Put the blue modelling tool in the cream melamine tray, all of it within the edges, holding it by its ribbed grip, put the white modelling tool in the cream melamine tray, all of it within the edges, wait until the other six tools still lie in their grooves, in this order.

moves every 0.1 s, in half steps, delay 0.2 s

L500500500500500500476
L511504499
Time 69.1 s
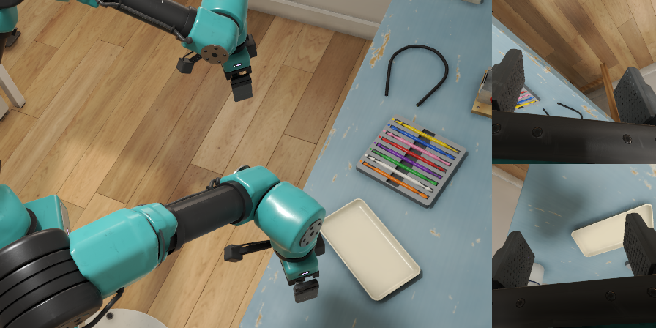C558 R495761358499600500472500596094 L469757464500600500472500596094

L525510496500502500500
L550518492500508496500
L573528489499516489500
L595536487496526484500
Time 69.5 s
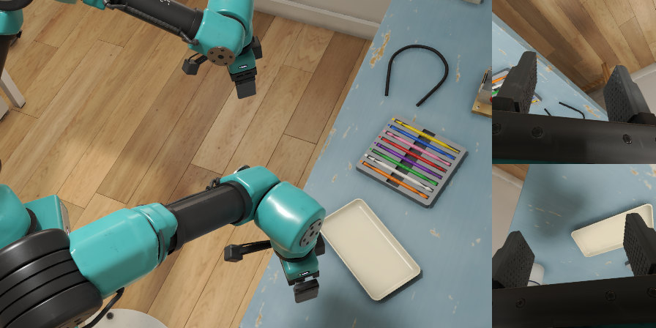C558 R495761358499600500472500596094 L475759463501600500474501597070

L607540485495536478500
L615542483496540475500
L615540483496540475500
L614540481495540473500
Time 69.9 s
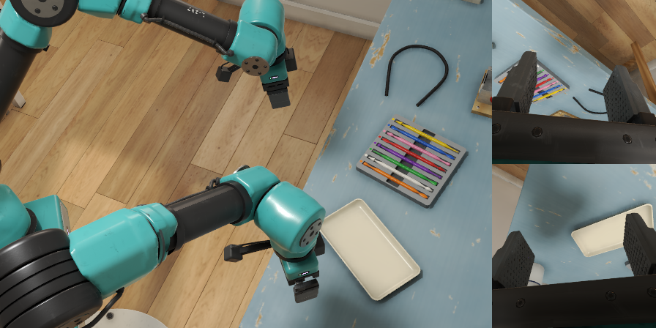C558 R495761358500600500472500596094 L497767460515599495499505600070

L614542481495542473500
L614542481495542473500
L612542482495540473500
L609546484496540475500
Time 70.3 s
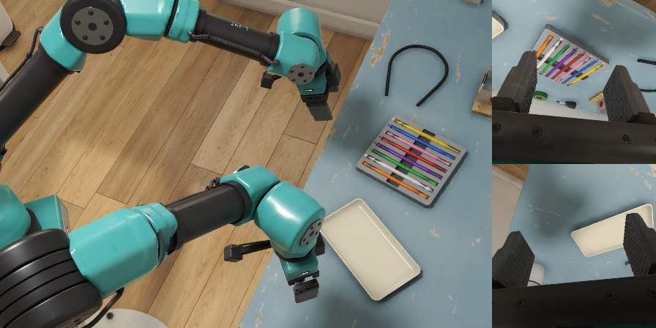C558 R495761358500600500472500596094 L522776456530594484531506595070

L600552484495538478500
L587558484496532479500
L570566488496522484500
L548564493497512490500
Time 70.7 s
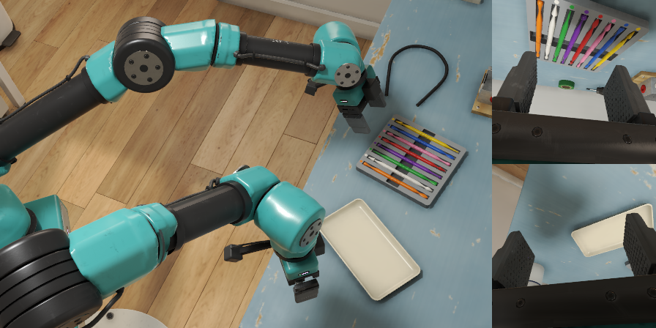C558 R495761358500600500472500596094 L544787452539588472556502583070

L523552497
L511532499
L504514500
L500504500
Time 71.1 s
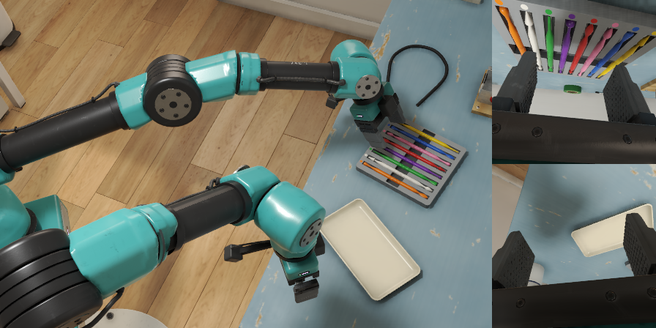C558 R495761358499600500472500596094 L551798452541586469561500580070

hold
hold
L493514504
L486524507
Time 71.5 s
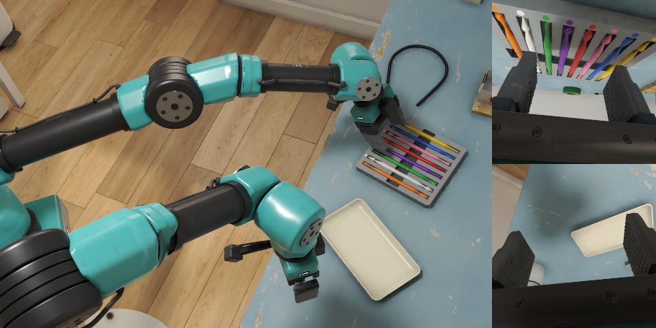C558 R495761358499600500472500596094 L551798452541586469561500580070

L489524506
L496518502
L498516501
L499512503
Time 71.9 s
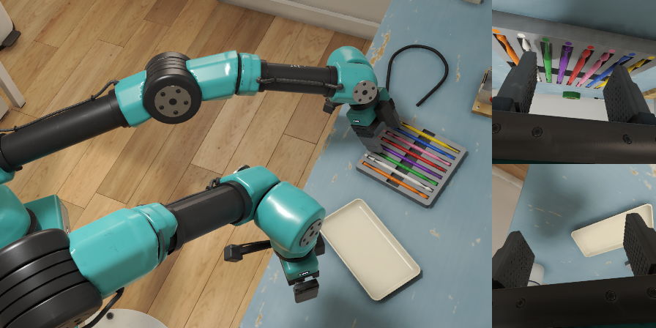C558 R495761358499600500472500596094 L549803452541586469560500580070

L501510502
L499508498
L495506494500498500500
L487508489500494500500
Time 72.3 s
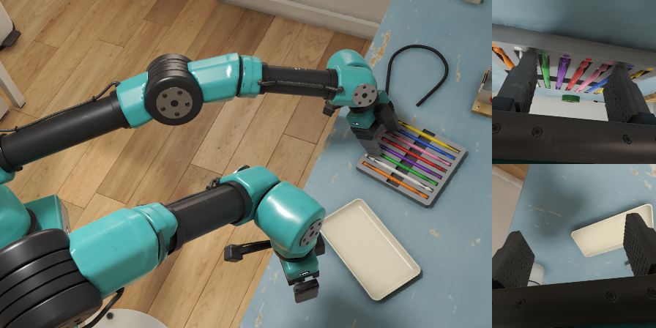C558 R495761358499600500472500596094 L549805453541586469560500580070

L478508484500490500500
L471508479501488502500
L467508476501486502500
L467508476500486500500
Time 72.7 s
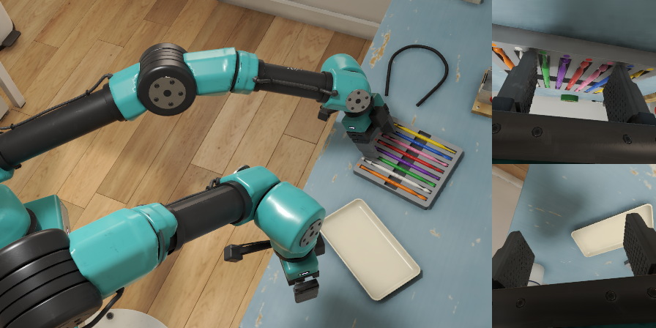C558 R495761358499600500472500596094 L545805450543586472555500584069

L474506480500488500500
L481506485500492500500
L488506490
hold
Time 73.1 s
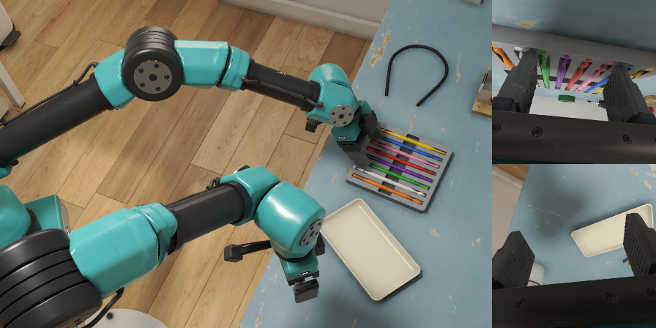C558 R495761358499600500472500596094 L539805446546585476547500588069

hold
hold
L502494499501500502500
L506480499500500500460
L529464503496500493460
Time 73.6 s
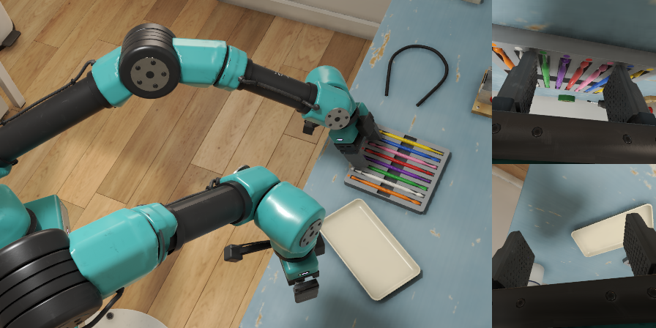C558 R495761358499600500472500596094 L539805446545586476547500588070

L552460509493502486460
L573476510490502480500
L581490512489500479500
L565504509492500484460
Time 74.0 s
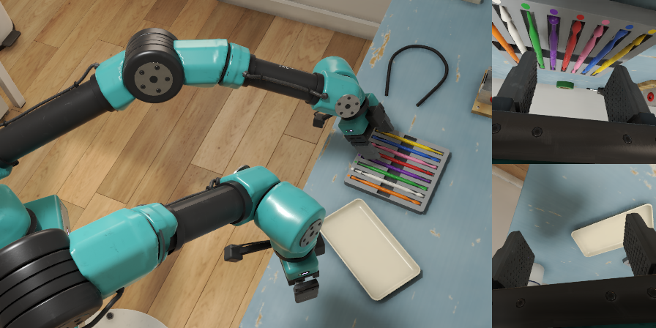C558 R495761358500600500472500596094 L549797447553580472547500588063

L541508506495500491460
L520506503498500496464
L507502501499500498500
hold
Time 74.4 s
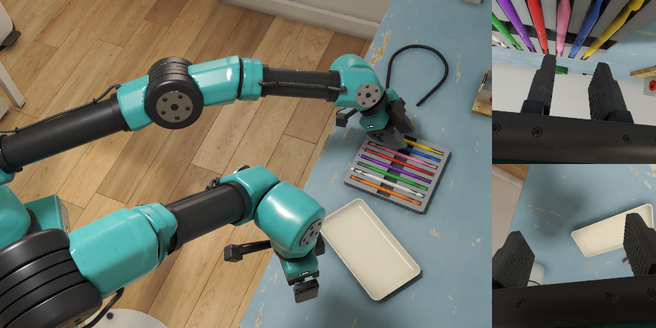C558 R495761358499600500472500596094 L559799449558575468548500588027

hold
L500500500500500500491
hold
L500500500500500500509
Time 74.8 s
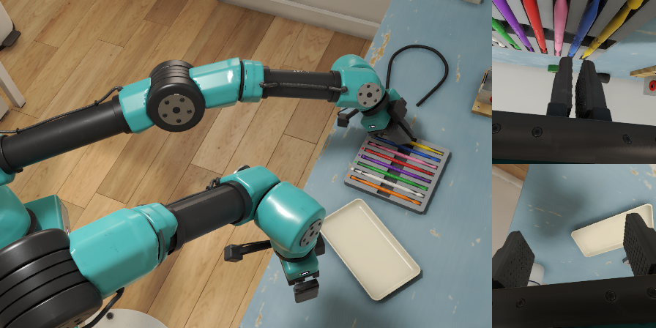C558 R495761358499600500472500596094 L559799449559575468548500588000

hold
hold
hold
hold
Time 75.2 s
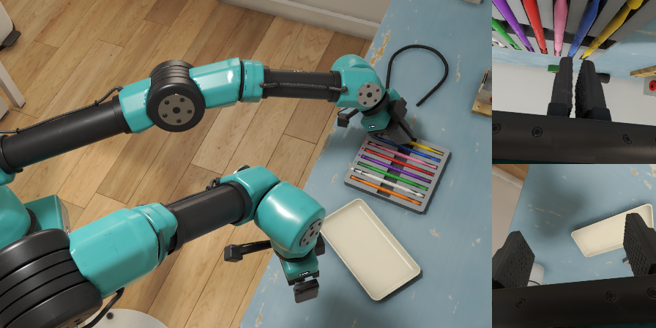C558 R495761358499600500472500596094 L559799449559575468548500588008

hold
L507504496
L517510493
L516514492
L512514494
L507516496
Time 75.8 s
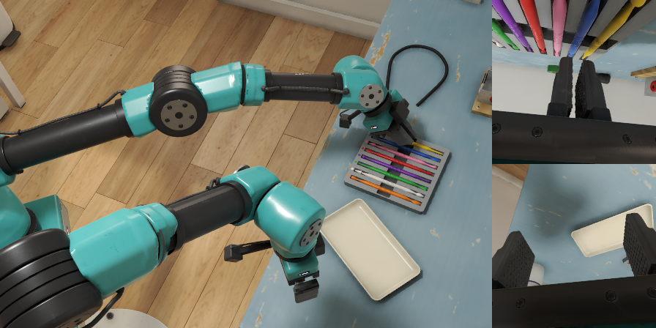C558 R495761358499600500472500596094 L562800448559575468548500588008

L502518499
L500514500
L500514500
L500512500
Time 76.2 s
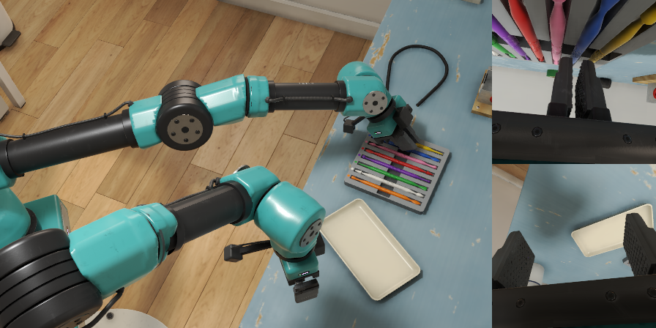C558 R495761358499600500472500596094 L563803447559575468548500588008

L500510500
hold
L500504500
L500502500500500500495
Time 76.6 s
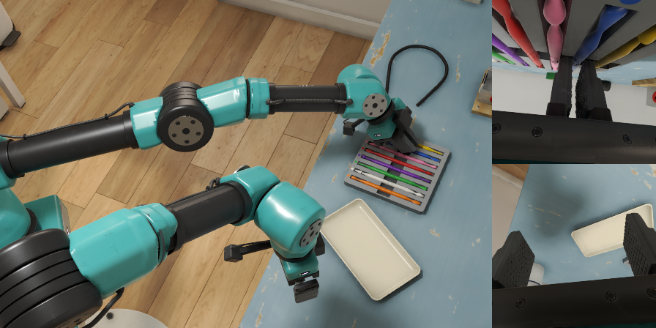C558 R495761358499600500472500596094 L563805447559575468548500588009

hold
L500502500
hold
hold
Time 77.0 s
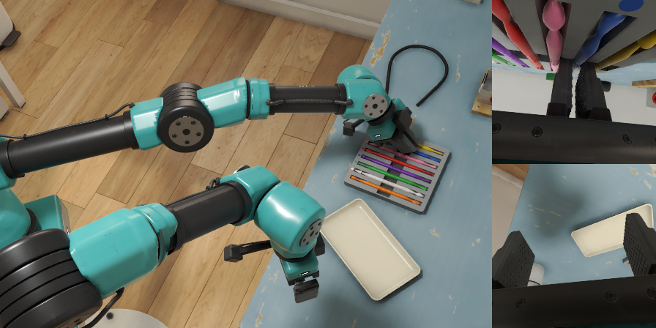C558 R495761358499600500472500596094 L563805447559575468548500588008

hold
L500486500
L499470498
L492446484500502500500
L481438463500508500500
L464448431500516500500
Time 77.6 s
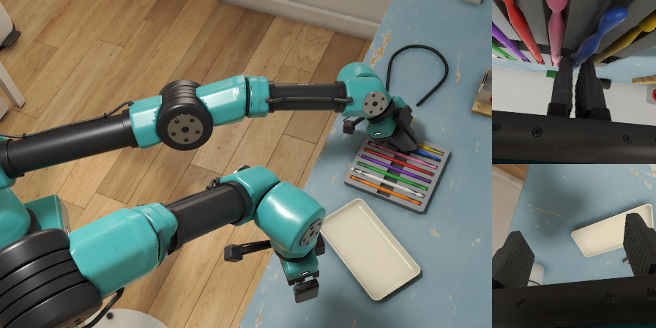C558 R495761358499600500472500596094 L562801447559575468548500588008

L448472405500524500500
L441486391500528500500
L438496388499530503500
L437500386499530503500
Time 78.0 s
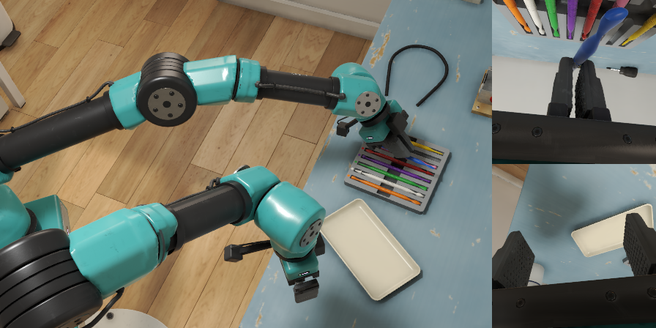C558 R495761358499600500472500596094 L554792430555574461559499581008

L439500387500530500500
L439502387500530500500
L439506392498530501500
L448522403498526501500
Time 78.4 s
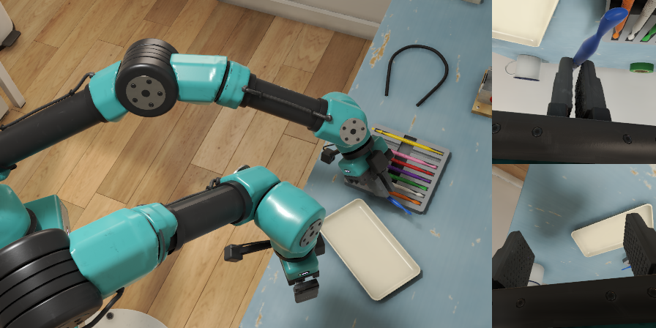C558 R495761358499600500472500596094 L540792405545574450575499566008

L458538423501520502500
L473542453
L489536479500504500500
L497522495
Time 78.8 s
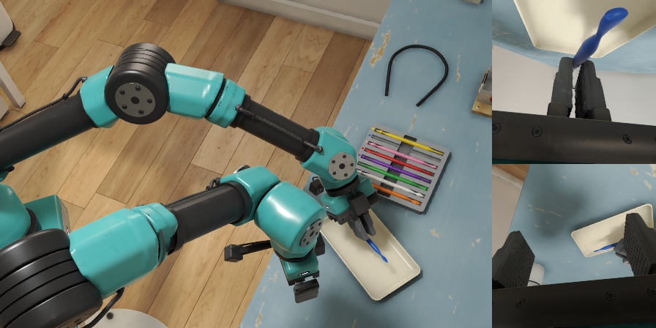C558 R495761358499600500472500596094 L530797386535575444585500553008

hold
L500500500
hold
L500502500
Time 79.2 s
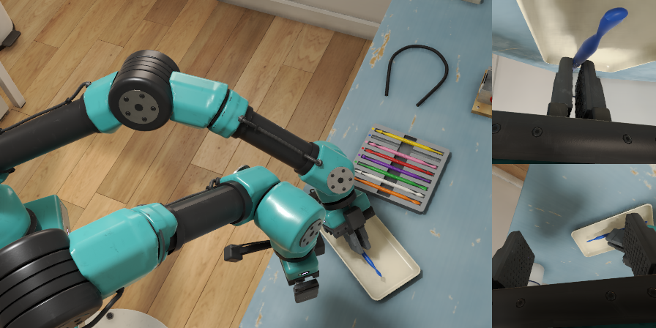C558 R495761358499600500472500596094 L529801385535575443586500552008

L500510500
L500520500
L500522500
L500518500
L500514500
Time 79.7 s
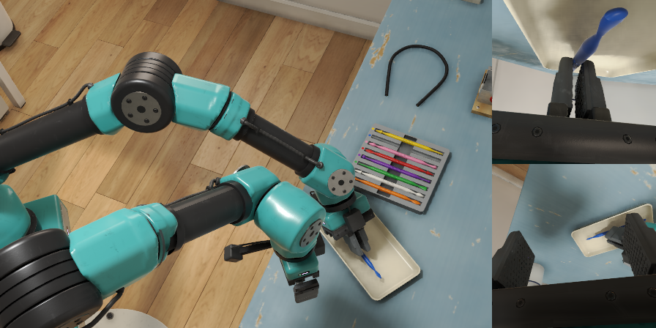C558 R495761358499600500472500596094 L529804385535575443586500552008

L500508500500500500514
L500504500
hold
hold
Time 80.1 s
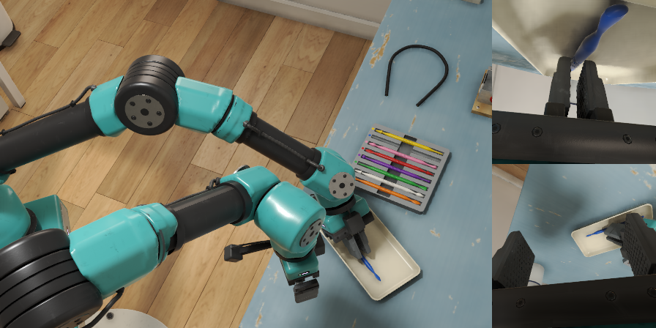C558 R495761358499600500472500596094 L529806385535575443586500552020

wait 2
L500484500
L502466504500498500500
L511446517504492503500
L519438537509484509478
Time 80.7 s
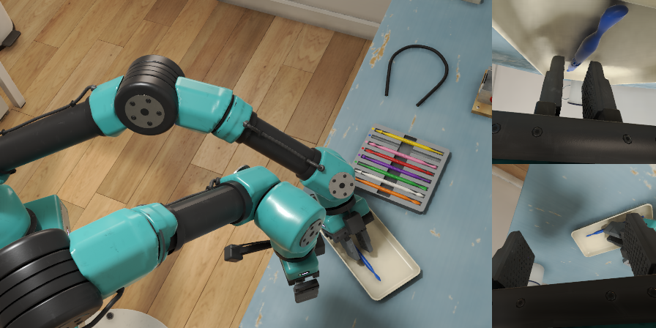C558 R495761358499600500472500596094 L529804385535575443585500552022

L536448569515472515500
L552472599520462521500
L560492615521458523500
L557504615523458522500
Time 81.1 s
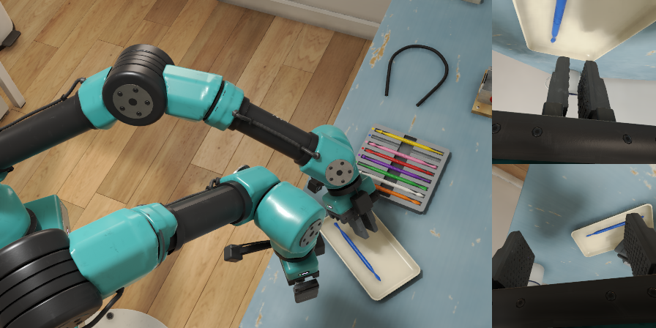C558 R495761358499600500472500596094 L535793396536582455576502565004

L553518607522460520500
L544530590517466516509
L528538558510480511500
L514536527505492504500
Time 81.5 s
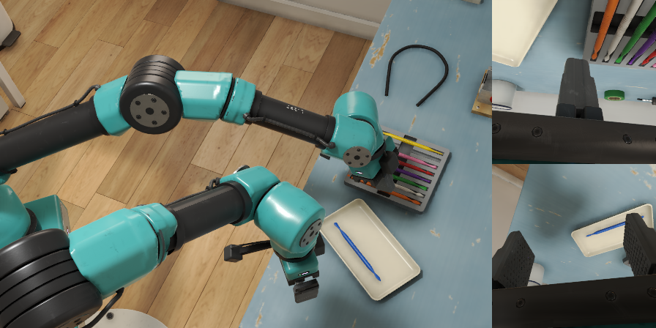C558 R495761358500600500472500596094 L547794420532592479553501585000

L506522508
L502508504
hold
L500502500
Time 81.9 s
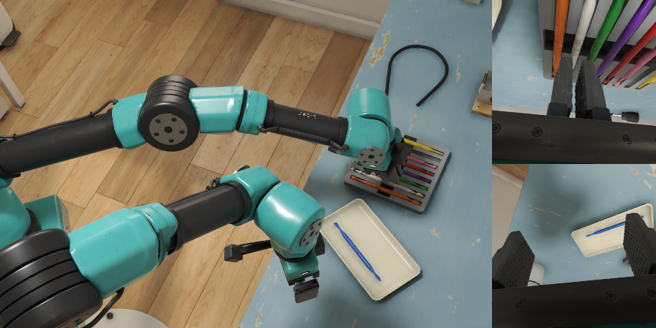C558 R495761358499600500472500596094 L549800426530594484548500588008

L501502497
L504510498
L505520497
L504524498
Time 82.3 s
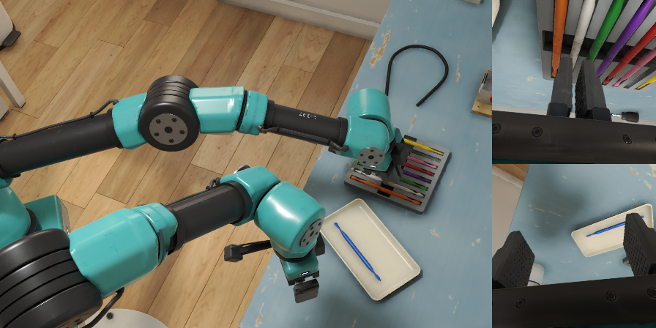C558 R495761358499600500472500596094 L550801426530594484548500588008

L502518499
L503516501
L500514500
L500512500
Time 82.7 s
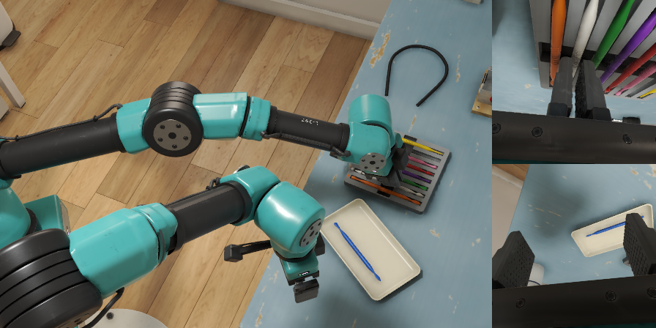C558 R495761358499600500472500596094 L550805425530594484548500588008

L500510500
hold
hold
L500502500500502500495
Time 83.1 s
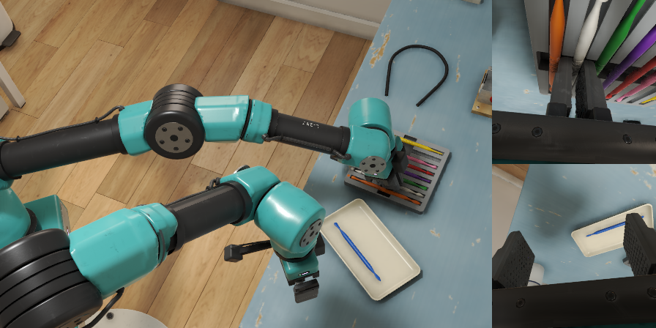C558 R495761358499600500472500596094 L550807425530594484548500588009

hold
hold
hold
hold
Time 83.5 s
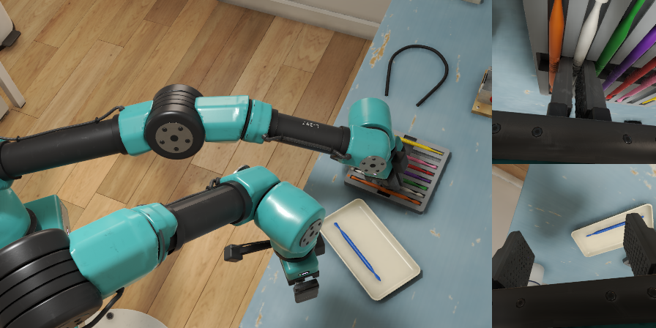C558 R495761358499600500472500596094 L550807425530594483548500588008

hold
L500488500
L499470498
L495450487500504500500
L491442469500512500500
L478450435500528500500
L466466405500540500500
